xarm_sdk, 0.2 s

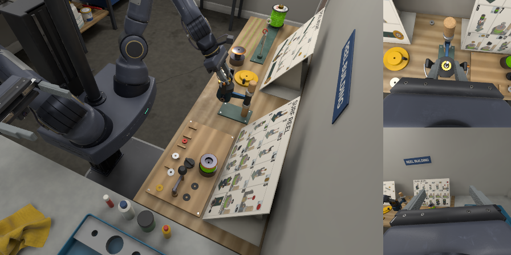R 215 -309 413, 99 13 -7, 13 -99 -2, 110. L 463 245 169, 60 -1 -80, -1 -100 0, 34. Base. Camera 624 -494 802, -24 57 -79, 91 41 2
right.set_servo_cartesian([214.7, -309.1, 413.4, -163.5, -85.8, -9.1])
right.set_gripper_position(850)
left.set_servo_cartesian([463.1, 244.6, 168.7, -179.7, -36.9, -0.9])
left.set_gripper_position(260)
base.move(0.0, 0.0, 0.0)

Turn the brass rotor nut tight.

right.set_servo_cartesian([214.6, -309.1, 413.3, -163.3, -85.8, -9.3])
left.set_servo_cartesian([463.5, 246.1, 168.1, -179.8, -32.6, -0.9])
base.move(0.1, 0.0, 0.0)
